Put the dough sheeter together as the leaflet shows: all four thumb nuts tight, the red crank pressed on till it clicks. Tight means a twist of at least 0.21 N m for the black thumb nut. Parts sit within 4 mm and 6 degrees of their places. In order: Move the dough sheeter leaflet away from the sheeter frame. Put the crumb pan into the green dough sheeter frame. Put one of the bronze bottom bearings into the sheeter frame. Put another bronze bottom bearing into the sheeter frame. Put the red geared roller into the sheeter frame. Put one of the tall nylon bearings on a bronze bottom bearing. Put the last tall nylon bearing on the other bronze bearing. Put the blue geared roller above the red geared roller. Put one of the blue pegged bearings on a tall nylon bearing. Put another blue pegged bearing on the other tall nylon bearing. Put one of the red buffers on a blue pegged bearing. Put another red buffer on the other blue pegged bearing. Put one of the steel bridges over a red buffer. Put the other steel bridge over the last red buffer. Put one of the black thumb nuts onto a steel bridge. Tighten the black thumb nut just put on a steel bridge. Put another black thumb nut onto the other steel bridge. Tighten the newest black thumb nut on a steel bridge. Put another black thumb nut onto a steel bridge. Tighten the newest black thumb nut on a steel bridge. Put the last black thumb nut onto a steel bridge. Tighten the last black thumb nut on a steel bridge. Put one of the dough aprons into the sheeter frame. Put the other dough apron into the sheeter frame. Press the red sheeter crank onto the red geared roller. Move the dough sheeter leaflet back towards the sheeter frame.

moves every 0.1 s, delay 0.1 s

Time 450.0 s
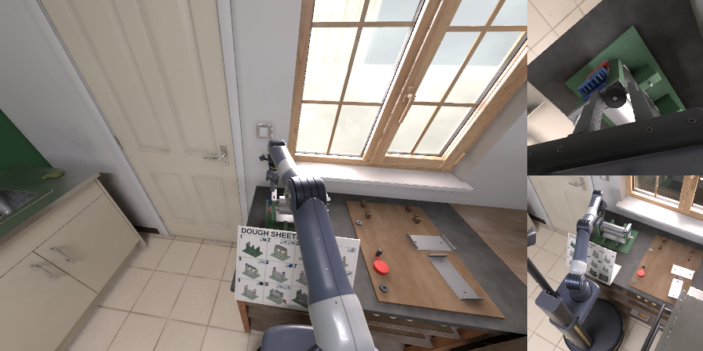C538 R518650422500600500521500598037e532582339

R501499499501442500500
R500499499501442501500
R501499499500442501500
R501499499500442500500
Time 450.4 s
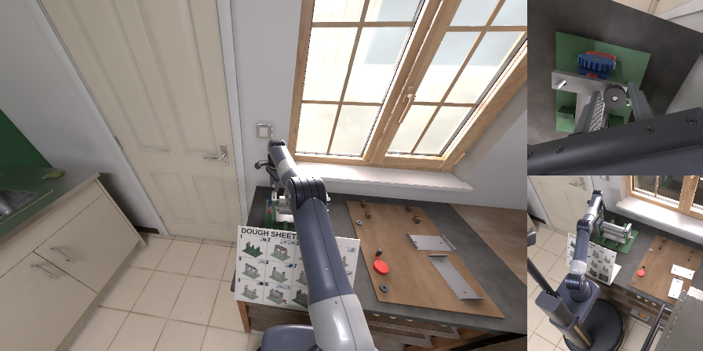C538 R518650422500600500438500579037e532582339

R501499499501441500500
R501499498501445500500
R501499499500466500500
R500499499500488501500
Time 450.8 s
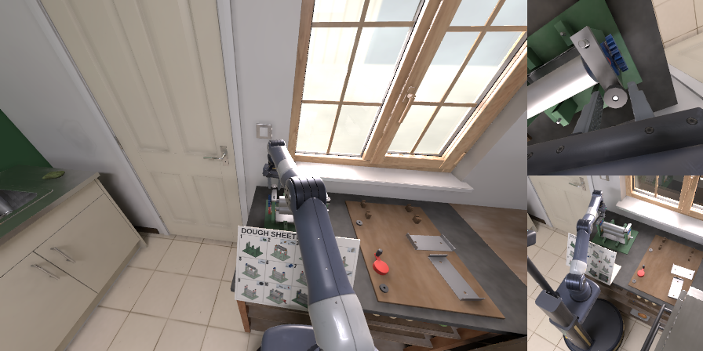C538 R518650422500600500401500517037e532582339

hold
hold
R501499499500500500485
hold
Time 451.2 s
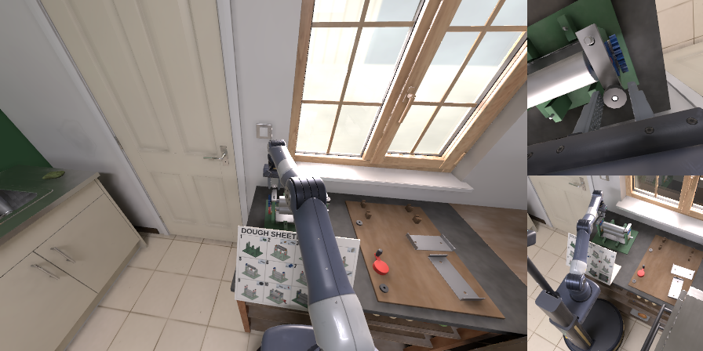C538 R518650422500600500401500515037e532582339

hold
hold
R501499499500504500500
R501499499500523500500
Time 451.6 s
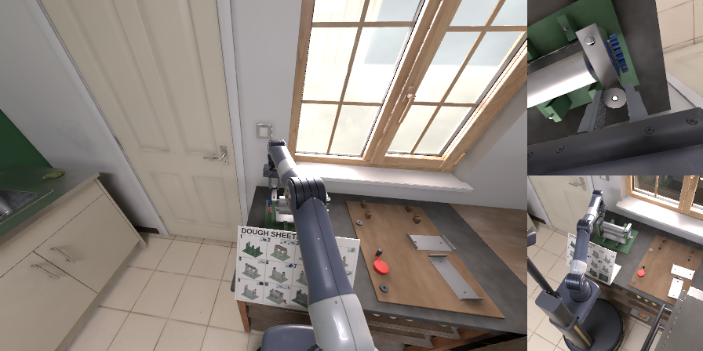C538 R518651422500600500402500517029e532582339

R501499499500543499500
R501499499500553499500
R501499499500555499500
R501499499500554499500
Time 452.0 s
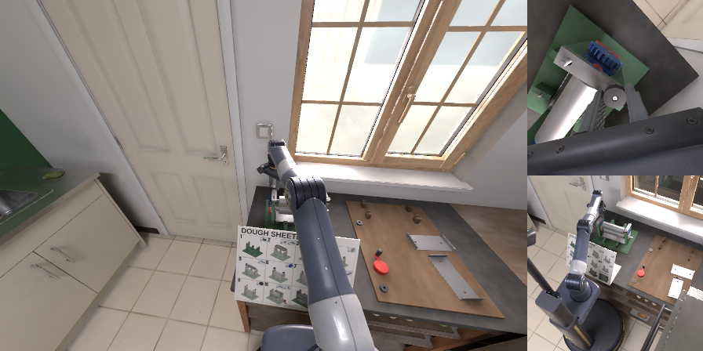C538 R518651422500600500438500579029e532582339

R501499499500554499500
R501499499499554500500
R501499499499555500500
R501499499500554500500
